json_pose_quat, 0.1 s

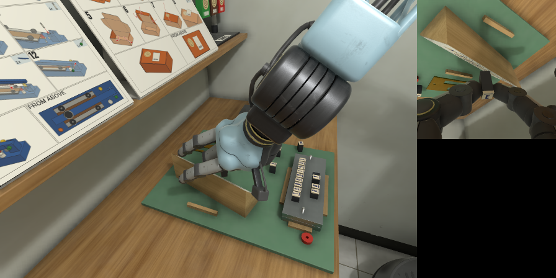R 839 229 175, 48 -34 -81, 80 54 25, 10, tips 0 -18 176, 30 94 176, 0 15 177, -30 96 176. Camera 696 589 511, 37 -74 -56, -91 -40 -8
{"arm": {"position": [0.839, 0.229, 0.175], "rotation": [0.308, 0.478, 0.822, -0.027], "gripper": 0.010, "thumb": [0.000, -0.018, 0.176], "index": [0.030, 0.094, 0.176], "middle": [0.000, 0.015, 0.177], "ring": [-0.030, 0.096, 0.176]}}

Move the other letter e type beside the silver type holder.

{"arm": {"position": [0.768, 0.226, 0.151], "rotation": [0.296, 0.460, 0.836, -0.038], "gripper": 0.000, "thumb": [0.000, -0.010, 0.173], "index": [0.030, 0.095, 0.176], "middle": [0.000, 0.006, 0.173], "ring": [-0.030, 0.095, 0.176]}}
